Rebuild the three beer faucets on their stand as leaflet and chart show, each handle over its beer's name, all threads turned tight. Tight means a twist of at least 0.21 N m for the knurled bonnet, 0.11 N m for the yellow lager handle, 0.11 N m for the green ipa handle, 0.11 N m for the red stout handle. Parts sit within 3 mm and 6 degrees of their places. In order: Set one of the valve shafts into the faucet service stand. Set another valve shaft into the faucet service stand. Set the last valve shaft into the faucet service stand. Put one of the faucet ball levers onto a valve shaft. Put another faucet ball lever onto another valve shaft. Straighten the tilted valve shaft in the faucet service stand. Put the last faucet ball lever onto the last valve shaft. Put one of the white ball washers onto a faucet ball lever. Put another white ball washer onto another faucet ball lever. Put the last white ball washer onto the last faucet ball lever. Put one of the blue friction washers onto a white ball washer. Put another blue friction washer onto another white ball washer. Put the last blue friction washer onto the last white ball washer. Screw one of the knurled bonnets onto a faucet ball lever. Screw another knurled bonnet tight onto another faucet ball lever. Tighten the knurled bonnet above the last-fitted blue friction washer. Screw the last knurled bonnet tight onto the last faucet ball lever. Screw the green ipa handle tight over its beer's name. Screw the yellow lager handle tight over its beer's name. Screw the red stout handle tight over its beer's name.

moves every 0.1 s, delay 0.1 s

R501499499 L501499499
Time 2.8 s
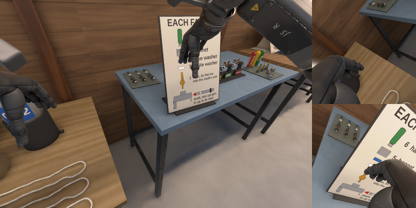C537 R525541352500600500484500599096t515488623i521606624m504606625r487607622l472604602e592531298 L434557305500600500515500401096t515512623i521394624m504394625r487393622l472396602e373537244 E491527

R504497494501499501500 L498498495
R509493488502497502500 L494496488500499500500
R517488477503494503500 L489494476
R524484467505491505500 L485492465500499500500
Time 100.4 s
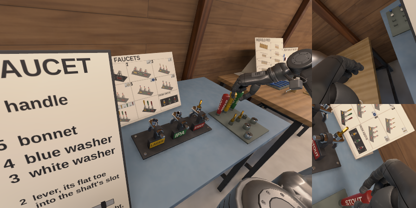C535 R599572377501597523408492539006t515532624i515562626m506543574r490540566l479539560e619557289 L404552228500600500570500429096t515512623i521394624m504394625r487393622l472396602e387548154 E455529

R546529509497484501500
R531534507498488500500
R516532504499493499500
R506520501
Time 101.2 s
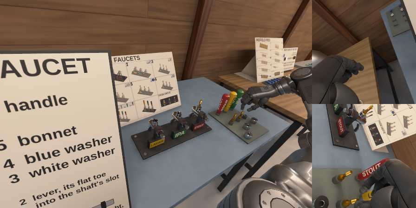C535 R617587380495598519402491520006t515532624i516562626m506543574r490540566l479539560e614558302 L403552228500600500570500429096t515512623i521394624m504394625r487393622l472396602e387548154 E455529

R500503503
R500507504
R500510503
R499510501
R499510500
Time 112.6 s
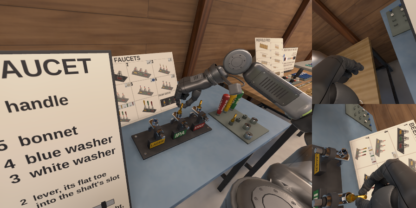C535 R532573354495598519401493509000t515538624i516556625m506544570r490540562l479540556e614554301 L404552228500600500570500429096t515512623i521394624m504394625r487393622l472396602e387548154 E455529

hold
R499498500m500500497r500501498l500501498
R499495500
R499490500
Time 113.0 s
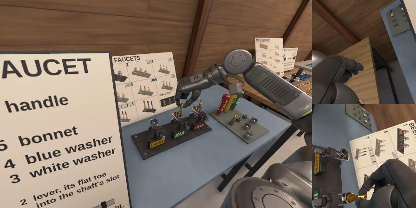C535 R532573354495598519401493509000t515539624i516556625m506544567r490541559l479540553e614554301 L404552228500600500570500429096t515512623i521394624m504394625r487393622l472396602e387548154 E455529

R499488500m500501498r499501499l500501499e497503506
R499487500t501504499i501496499m500500499e497505507
R499487500t501503499m500500501r500501500l500500501e496504508
R499485500i500497499m500499502r500500501e495499508
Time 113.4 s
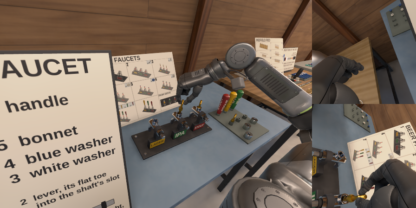C535 R531568355495598519401493509000t515538624i516557625m507544565r490542558l478541552e613555303 L404552228500600500570500429096t515512623i521394624m504394625r487393622l472396602e387548154 E455529

R496479503m500500502r500500502e491500515
R490472507l501499501
R476469515500499501500
R465472521499498502500
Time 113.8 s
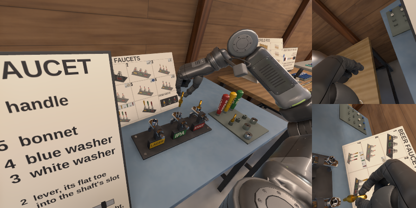C535 R529560356495598519401493509000t515538624i516557625m507544567r490542560l479540554e609555309 L403552228500600500570500429096t515512623i521394624m504394625r487393622l472396602e387548154 E455529

R461473526500499501500
R465473527500501499500
R475474522
R486478516501501499500i501496499m500500501
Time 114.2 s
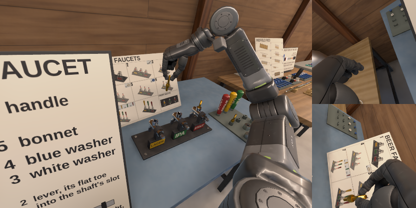C535 R515549366494598518401493508000t515538624i516557625m507544567r490541560l479540554e592556328 L404553228500600500570500429096t515512623i521394624m504394625r487393622l472396602e387548154 E455529

R495486508t501505499i501495499
Rt500503499i500496499
hold
hold
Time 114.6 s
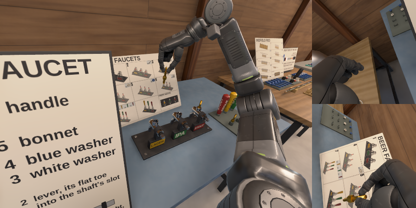C535 R513545370495598519401493509000t515538624i516557625m507544568r490541560l479540554e583555334 L404553228500600500570500429096t515512623i521394624m504394625r487393622l472396602e387548154 E455529

hold
hold
hold
R501499499
hold
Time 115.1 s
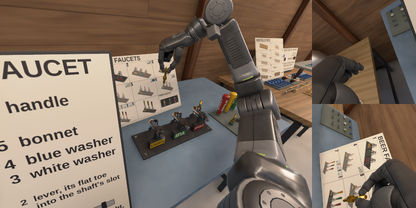C535 R513545370495598519401493509000t515538624i516556625m507544568r490541560l479540554e583555334 L404553228500600500570500429096t515512623i521394624m504394625r487393622l472396602e387548154 E455529

hold
hold
R506504492501500498500
R513510484502499496500
